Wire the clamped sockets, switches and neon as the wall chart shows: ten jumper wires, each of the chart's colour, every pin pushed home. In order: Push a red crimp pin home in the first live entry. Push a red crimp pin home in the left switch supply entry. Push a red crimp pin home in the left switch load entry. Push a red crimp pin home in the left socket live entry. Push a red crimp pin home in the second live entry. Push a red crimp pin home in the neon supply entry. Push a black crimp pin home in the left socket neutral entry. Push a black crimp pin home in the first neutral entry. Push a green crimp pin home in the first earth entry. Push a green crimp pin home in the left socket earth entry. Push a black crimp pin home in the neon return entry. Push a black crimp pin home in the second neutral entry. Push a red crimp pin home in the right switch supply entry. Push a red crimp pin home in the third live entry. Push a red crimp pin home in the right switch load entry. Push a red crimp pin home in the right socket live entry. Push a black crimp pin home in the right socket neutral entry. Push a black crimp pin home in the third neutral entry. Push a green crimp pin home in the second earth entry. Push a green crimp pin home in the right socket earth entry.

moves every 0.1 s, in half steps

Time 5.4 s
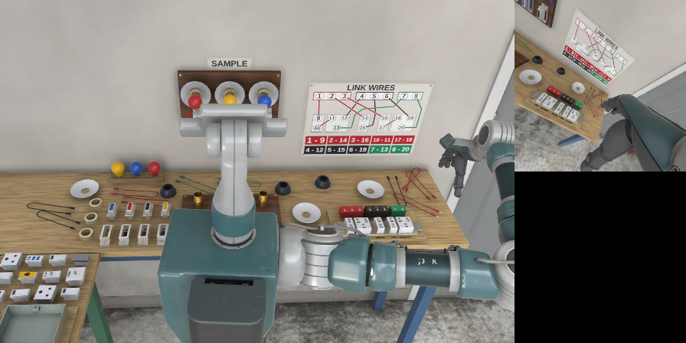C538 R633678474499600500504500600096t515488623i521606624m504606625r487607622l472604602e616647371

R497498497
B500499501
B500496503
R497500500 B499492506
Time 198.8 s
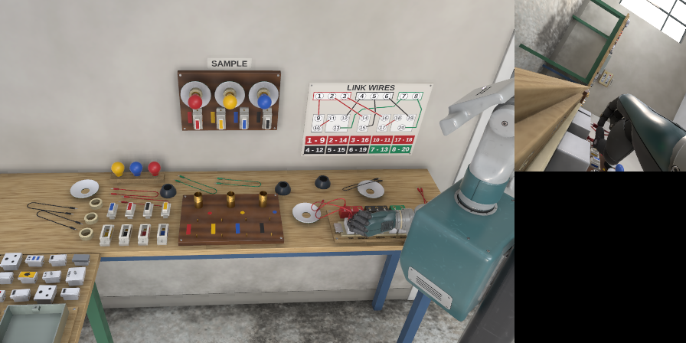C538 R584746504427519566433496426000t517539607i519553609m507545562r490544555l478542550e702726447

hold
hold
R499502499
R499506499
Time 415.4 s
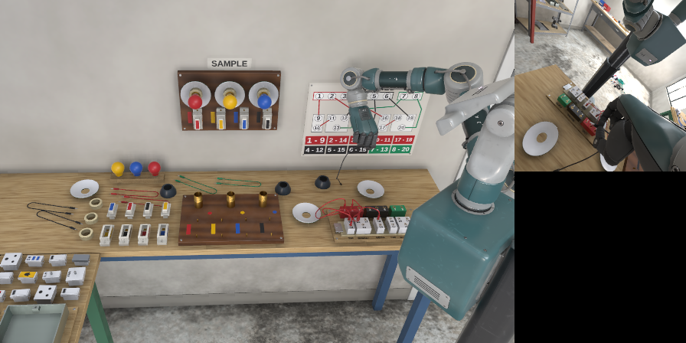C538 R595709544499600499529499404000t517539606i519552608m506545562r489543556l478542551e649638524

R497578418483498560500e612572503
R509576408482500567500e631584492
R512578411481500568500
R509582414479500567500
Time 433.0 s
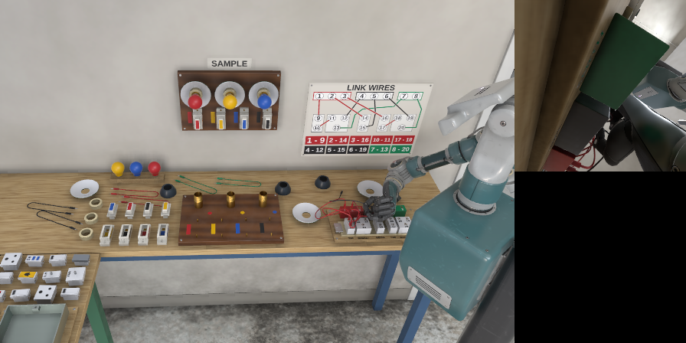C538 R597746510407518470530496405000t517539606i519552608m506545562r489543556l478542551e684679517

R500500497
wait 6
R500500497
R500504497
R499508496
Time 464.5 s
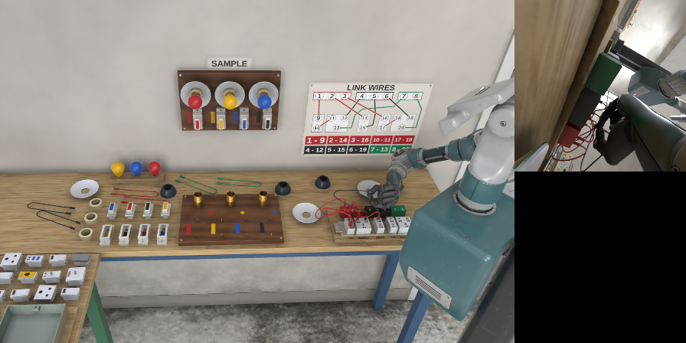C538 R603745523407519469531496405000t517538607i519552609m506546562r490544555l477542550e683682517

hold
hold
R500498497500500500500
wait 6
R499502499
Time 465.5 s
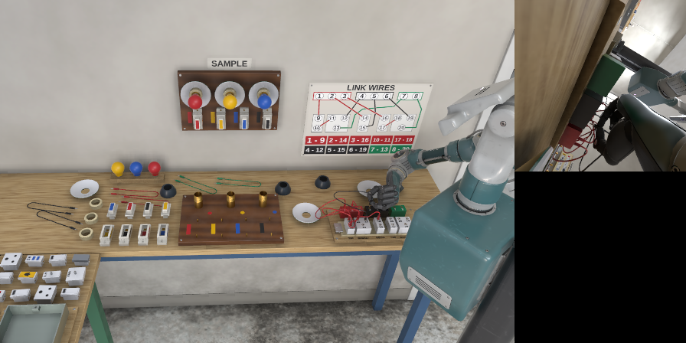C538 R603746523407518469531496405000t517538607i519552609m506546562r490544555l477542550e683682517

R497506497
R497508497
R499508496
Rt503516490i504484488
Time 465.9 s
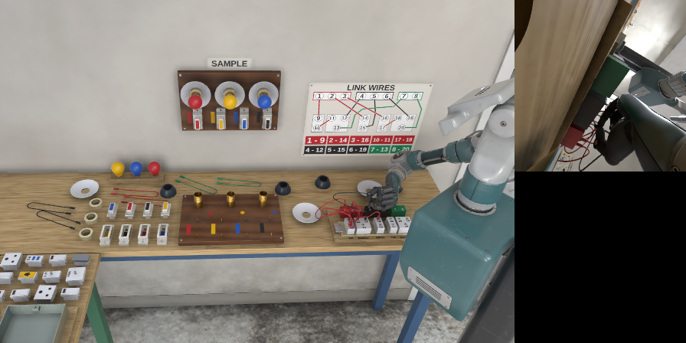C538 R603747523407518469531496405000t516538607i519552609m506546562r490544555l477542550e682683517

Rt504519488i504482486l501500501
R500504497t505521485i505480483
Rt505523483i506478481
Rt505526480i506476478
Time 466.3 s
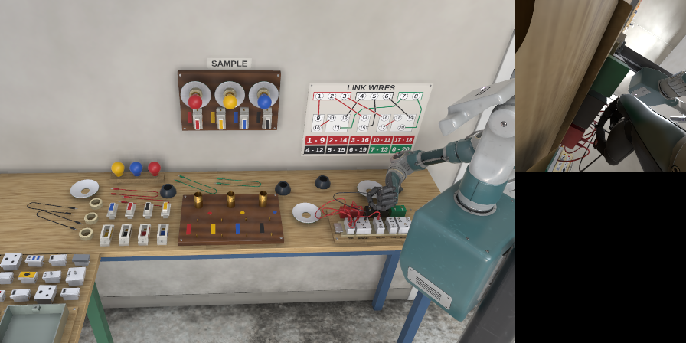C538 R603747523407518469531496405000t516539607i519552609m506546562r490544555l478542551e682683517

Rt506528478i507474476
R500506497496500499500
R500508497493500499500
Ri507474475
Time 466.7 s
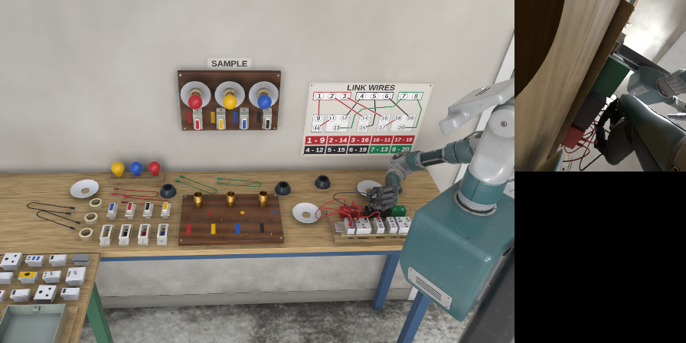C538 R603747523407517468531493405000t515539607i519553609m506546562r490544556l478542551e681684517

hold
hold
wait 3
R500502494
R500496494
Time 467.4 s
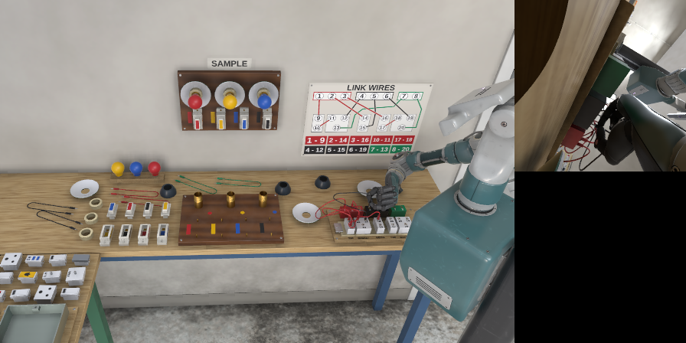C538 R603747523407517469531493405000t515539607i519553609m506546562r490544556l478542551e681684517

R500494494
Rt506526479i506475477
R501502496t505522483i505477481m500500499r500500499l500500499e493498504
R500506497t504519487i504481485m500500498r500501498l500501498
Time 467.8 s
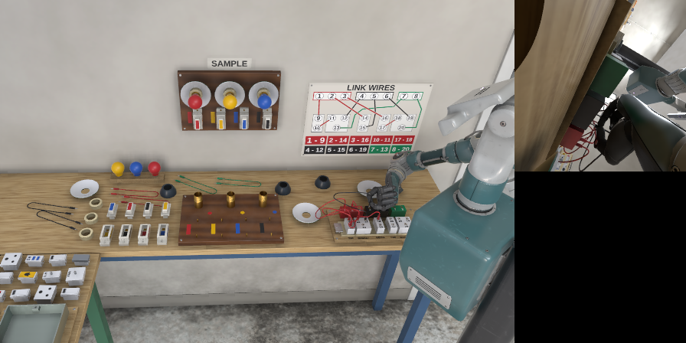C538 R603747523407518468531492405000t516539607i519553609m506546562r490544555l478542551e681683517

R499504499t503515491i503485489m500500499l500501499
Rt504516490i504484488r500499500
Rt504518487i504481485m500500501l501499501
Rt505521485i505479483r500500501
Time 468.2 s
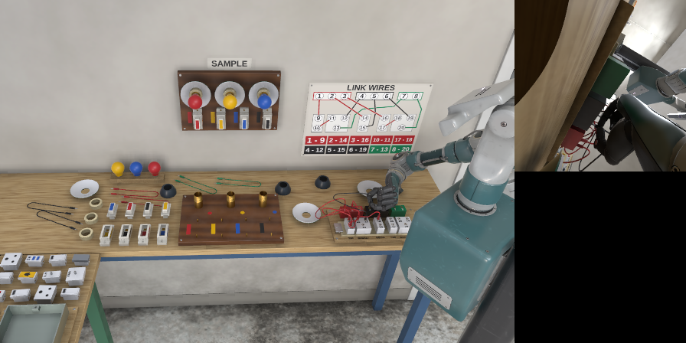C538 R603747523407518468531493405000t516539607i519553609m506546561r490543555l478543550e680683518

Rt506525481i506476479m500500501r500500501
R499504496t506527479i507475477
R499506496t506528477i507474475
R499508499
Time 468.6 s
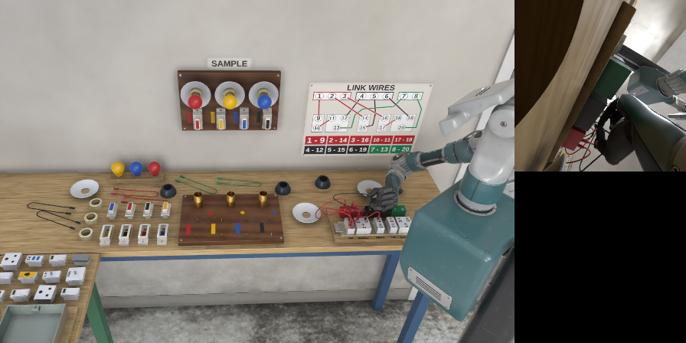C538 R603748523407518468531493405000t516539607i519553609m506546562r490543556l478542550e680684518

hold
R497504497
R499504496
hold
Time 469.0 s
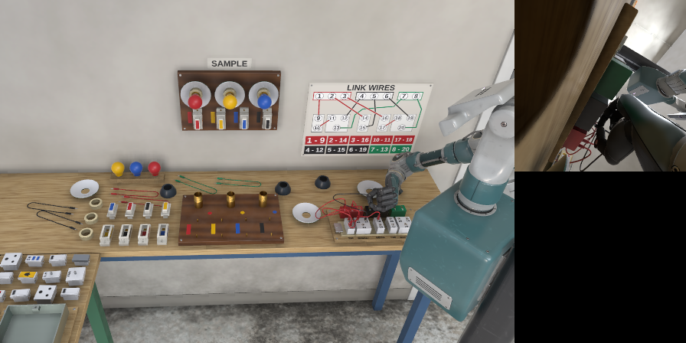C538 R603748523407518468531493405000t516539607i519553609m506546562r490543556l478542550e680684518

hold
R499500496503500500500
R499496496506500500500
R499496496504500501500
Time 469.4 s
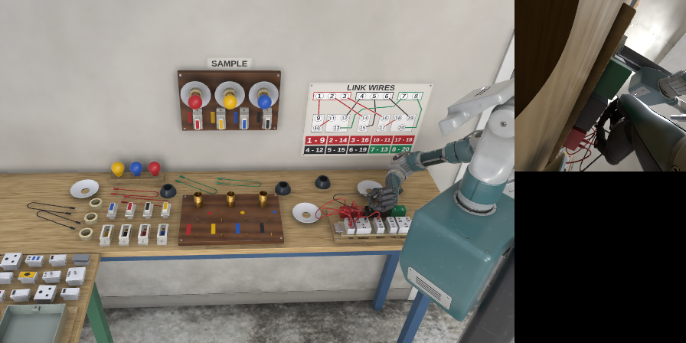C538 R603748523407519469531495405000t516539607i519553609m506546562r490543556l478542550e681683518

Rt506526479i507474477
hold
Rt506527477i507473475
R497498497
R497500497497500500500
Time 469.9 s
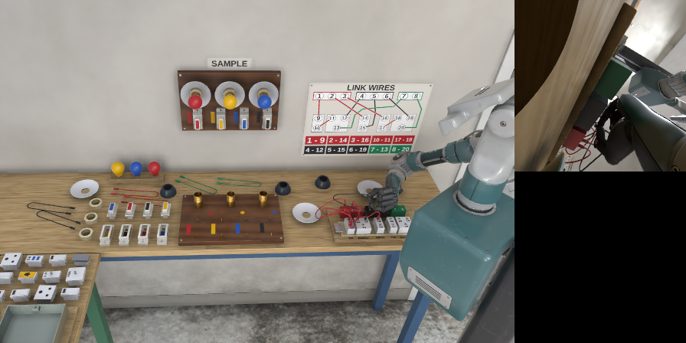C538 R603748523407518469531495405000t516539607i519553609m506546562r490543556l478542550e681683518

R499504499496500499500
hold
hold
Rt506527478m500499501
